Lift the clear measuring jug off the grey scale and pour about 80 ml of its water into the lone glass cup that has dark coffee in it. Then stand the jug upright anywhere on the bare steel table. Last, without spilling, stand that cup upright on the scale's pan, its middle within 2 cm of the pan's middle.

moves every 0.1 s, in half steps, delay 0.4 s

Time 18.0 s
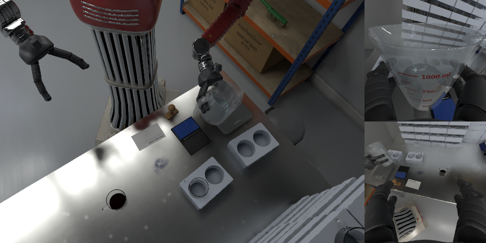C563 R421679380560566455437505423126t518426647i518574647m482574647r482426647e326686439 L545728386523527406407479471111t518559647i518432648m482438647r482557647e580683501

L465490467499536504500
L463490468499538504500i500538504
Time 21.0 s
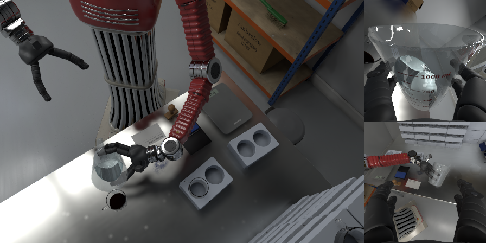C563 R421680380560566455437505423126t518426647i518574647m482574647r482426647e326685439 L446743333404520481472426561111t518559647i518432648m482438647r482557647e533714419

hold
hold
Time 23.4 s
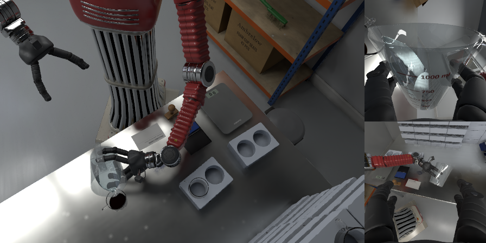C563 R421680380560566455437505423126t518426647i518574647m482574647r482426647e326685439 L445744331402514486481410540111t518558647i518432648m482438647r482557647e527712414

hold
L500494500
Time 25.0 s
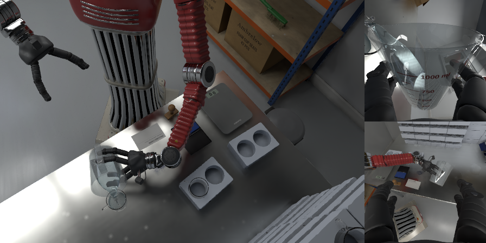C563 R421680380560566455437505423126t518426647i518574647m482574647r482426647e326685439 L445742330402513487483408535111t518558647i518432648m482438647r482557647e527711413

L499500504496500499500
L499504504490500495500
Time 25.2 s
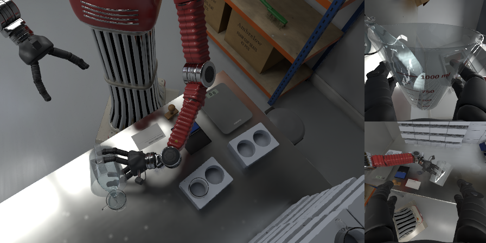C563 R421680380560566455437505423126t518426647i518574647m482574647r482426647e326685439 L445742331402513487483408535111t518558647i518432648m482438647r482557647e527711413

L498508507483500493500
L498510507476500491500
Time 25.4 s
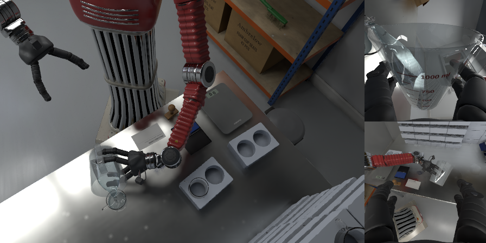C563 R421680380560566455437505423126t518426647i518574647m482574647r482426647e326685439 L445742330402513487484408535111t518558647i518432648m482438647r482557647e527711413

L500506506474500491500
L499498504476500491500
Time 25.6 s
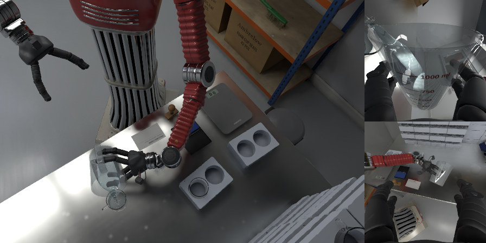C563 R421680380560566455437505423126t518426647i518574647m482574647r482426647e326685439 L445743331402514486482409538111t518558647i518432647m482438647r482557647e527712414

L499496504487500493500
hold
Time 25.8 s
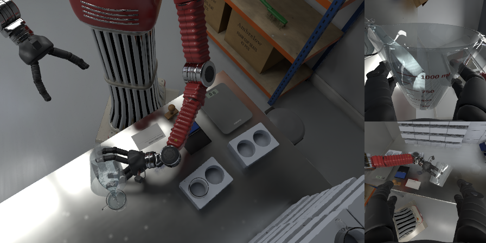C563 R421680380560566455437505423126t518426647i518574647m482574647r482426647e326685439 L444745331402516485479413546111t518558647i518432648m482438647r482557647e528712415

hold
hold
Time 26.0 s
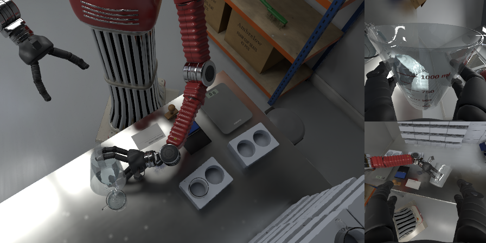C563 R421680380560566455437505423126t518426647i518574647m482574647r482426647e326685439 L444745332403518484476419553111t518558647i518432648m482438647r482557647e529713416

hold
hold
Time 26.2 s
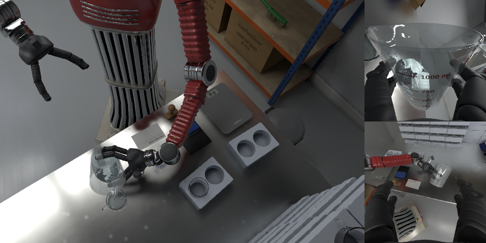C563 R421680380560566455437505423126t518426647i518574647m482574647r482426647e326685439 L444745332403519483475420555111t518558647i518432648m482438647r482557647e529713416

L501494502498500501500
hold
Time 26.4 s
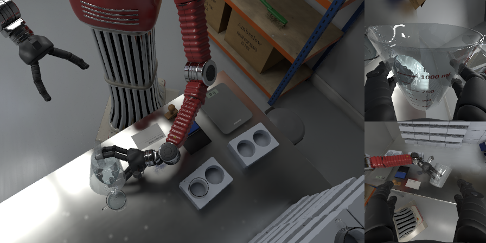C563 R421680380560566455437505423126t518426647i518574647m482574647r482426647e326685439 L444745332403519483475420555111t518558647i518432648m482438647r482557647e529713416

hold
hold
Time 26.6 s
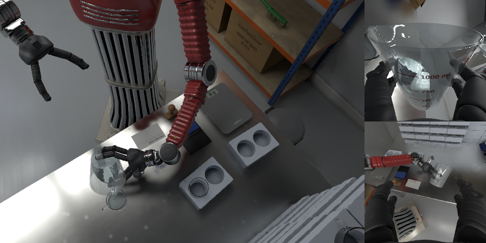C563 R421680380560566455437505423126t518426647i518574647m482574647r482426647e326685439 L444745332403519483475420555111t518558647i518432648m482438647r482557647e529713416

hold
hold
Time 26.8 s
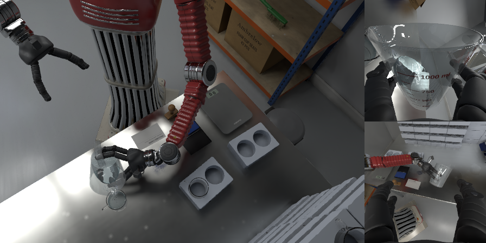C563 R421680380560566455437505423126t518426647i518574647m482574647r482426647e326685439 L444745332403518483475420555111t518558647i518432648m482438647r482557647e529713417

hold
hold
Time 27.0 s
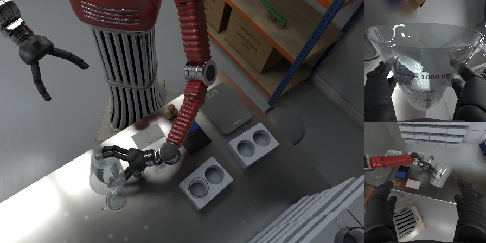C563 R421680380560566455437505423126t518426647i518574647m482574647r482426647e326685439 L444745332403518483475420555111t518558647i518432648m482438647r482557647e529713417

hold
hold
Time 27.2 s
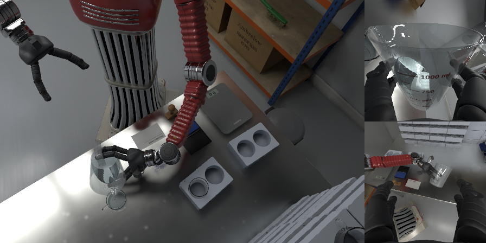C563 R421680380560566455437505423126t518426647i518574647m482574647r482426647e326685439 L444745332403518483475420555111t518558647i518432648m482438647r482557647e529713417

L496496501497500499500
L491496505492498496500
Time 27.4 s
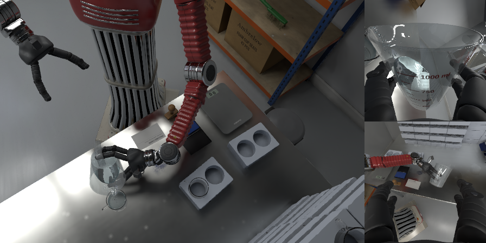C563 R421680380560566455437505423126t518426647i518574647m482574647r482426647e326685439 L444745332403518483475420555111t518558647i518432648m482438647r482557647e529713417

L482494508485498492500
L476496510478496490500
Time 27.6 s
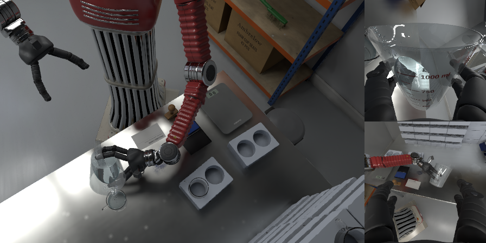C563 R421680380560566455437505423126t518426647i518574647m482574647r482426647e326685439 L444745332403518483475420555111t518558647i518432648m482438647r482557647e529713417

L469496510473496488500
L466498511468494485500
